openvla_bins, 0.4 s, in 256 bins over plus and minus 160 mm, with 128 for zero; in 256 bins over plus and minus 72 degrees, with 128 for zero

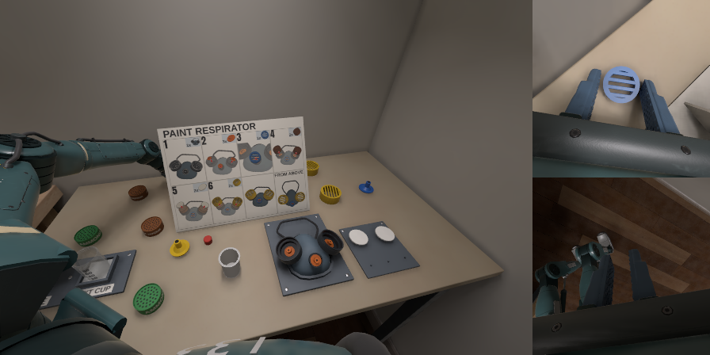R 472 272 213, 1 79 61, 80 36 -48, 19. L -284 -3 794, 38 36 85, 76 41 -51, 46. Base. Head 23 38. Camera 1350, 0 -78 -62

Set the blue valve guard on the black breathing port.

128 128 128 128 128 128 44 128 128 128 128 128 128 100 128 128 128 128 128
